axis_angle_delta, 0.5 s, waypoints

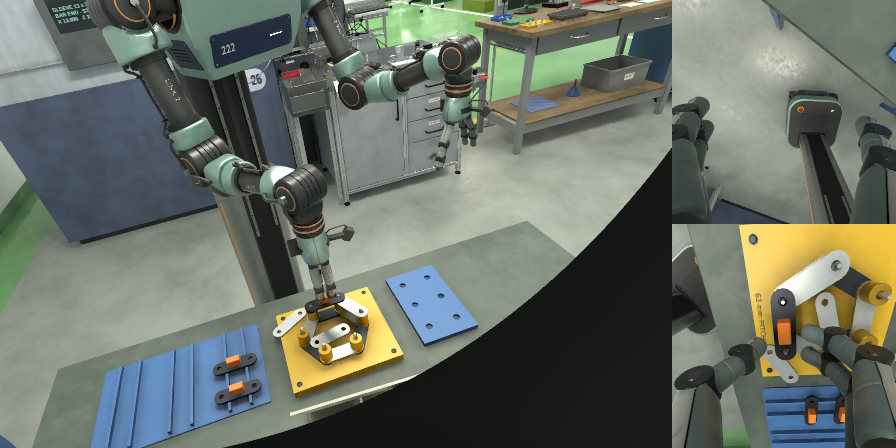R 460 -216 108, -1 0 -100, 86 -51 0, 30, tips 0 -24 146, 12 23 146, -12 23 146. L 497 261 210, 0 0 -100, 0 -100 0, 126, tips 0 75 145, 12 -74 147, -12 -74 147. Base. Camera 937 -578 680, -61 55 -58, 73 67 -14

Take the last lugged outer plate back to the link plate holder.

right position: 0.0 0.0 -3.0; rotation: 0.64 -0.77 -0.02 0.6; gripper: 3.1; thumb: 0.0 0.0 0.0; index: 0.0 0.0 0.0; middle: 0.0 0.0 0.0
left position: 0.0 0.0 0.0
base: 0.0 0.0 0.0
